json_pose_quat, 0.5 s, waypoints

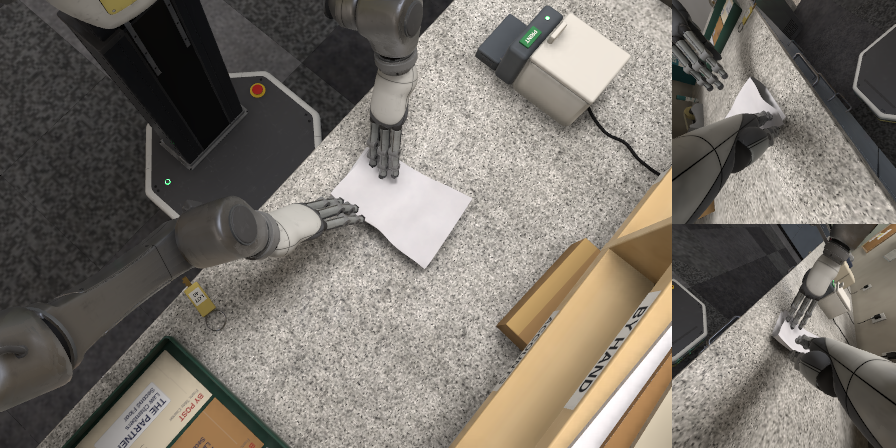R 472 -159 84, 26 -22 -94, 12 97 -20, 39, tips 30 105 101, 29 155 104, 5 165 110, -19 156 105. L 441 162 33, 27 44 -86, -27 89 37, 40, tips 30 -105 101, 29 -155 105, 5 -166 110, -19 -156 105. Camera 623 -233 953, -15 17 -97, 75 66 -1
{"right": {"position": [0.472, -0.159, 0.084], "rotation": [0.137, 0.045, 0.984, -0.108], "gripper": 0.039, "thumb": [0.030, 0.105, 0.101], "index": [0.029, 0.155, 0.104], "middle": [0.005, 0.165, 0.110], "ring": [-0.019, 0.156, 0.105]}, "left": {"position": [0.441, 0.162, 0.033], "rotation": [0.165, -0.105, 0.957, 0.212], "gripper": 0.040, "thumb": [0.030, -0.105, 0.101], "index": [0.029, -0.155, 0.105], "middle": [0.005, -0.166, 0.110], "ring": [-0.019, -0.156, 0.105]}}

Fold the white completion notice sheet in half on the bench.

{"right": {"index": [0.029, 0.154, 0.104]}, "left": {"position": [0.440, 0.162, 0.046], "rotation": [0.165, -0.105, 0.957, 0.213], "gripper": 0.036, "thumb": [0.030, -0.104, 0.101], "middle": [0.005, -0.162, 0.114]}}
